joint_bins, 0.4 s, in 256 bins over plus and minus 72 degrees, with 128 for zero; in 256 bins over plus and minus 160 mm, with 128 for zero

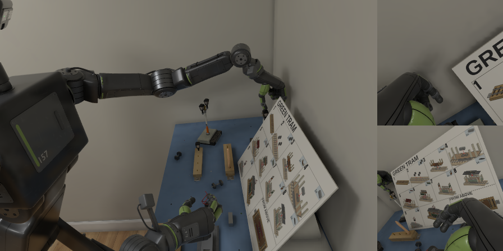R joints 39 46 -67 109 -141 12 -88, 462 -8 130, -5 94 -35, 100 5 0, 30, tips 15 24 124, 24 69 125, 6 69 126, -10 40 66, -21 39 59. L joints 70 33 -38 50 44 -71 9, 693 383 200, 0 0 -100, -99 -11 0, 22, tips 15 -21 125, 15 -72 125, 7 -44 74, -10 -40 66, -21 -39 59. Torso joints 460. Base. Camera 571 -480 635, -20 85 -49, 98 14 -14

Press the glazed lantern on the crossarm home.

129 128 127 127 128 128 128 80 128 128 128 128 128 128 128 128 128 128 128 128 128 128 128 126 127 128 125 127 131 127 56 128 128 128 128 128 128 128 128 128 128 128 128 128 128 128 128 128 128 128
